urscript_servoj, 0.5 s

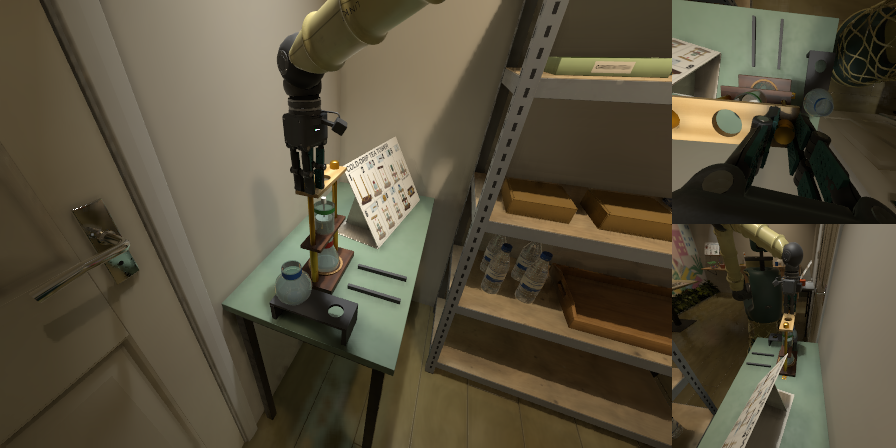R joints 154 4 34 93 161 68 164, 700 26 1024, 0 0 -100, -80 60 0, 23. Torso joints 404. Head -3 33. Camera 138 -4 1273, 84 -4 -54, -5 -100 0
servoj([2.6823, 0.0694, 0.5850, 1.6208, 2.8157, 1.1868, 2.8566])
rq_move(204)
set_torso([0.404])
set_head([-0.0516, 0.5757])

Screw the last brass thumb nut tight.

servoj([2.6870, 0.0657, 0.5837, 1.6244, 2.8143, 1.1792, 2.8657])
rq_move(169)
